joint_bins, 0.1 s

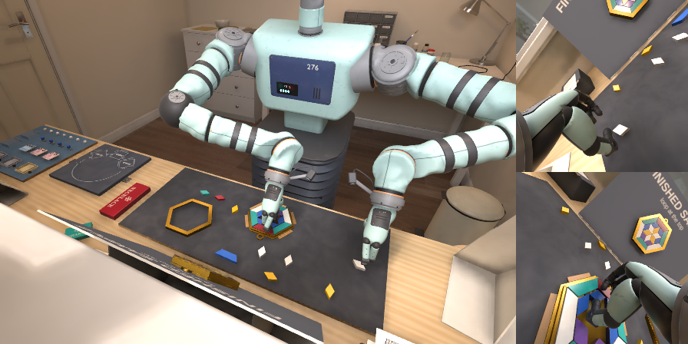R joints 86 21 -92 108 68 -110 149, 433 46 17, 4 0 -100, 100 -1 4, 12, tips 15 21 91, 15 53 91, 6 38 53. L joints 52 83 -64 133 48 -73 104, 457 274 54, 4 0 -100, -100 -3 -4, 16, tips 14 -20 91, 14 -59 92, 5 -37 62. Torso joints 170. Base. Camera 891 210 543, -74 -33 -59, -41 91 1

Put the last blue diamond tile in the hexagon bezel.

128 127 127 128 127 125 131 39 128 129 128 128 128 128 128 128 128 128 128 128 128 128 128 128 50 128 128 128 128 128 128 128 128 128 128 128 128 128
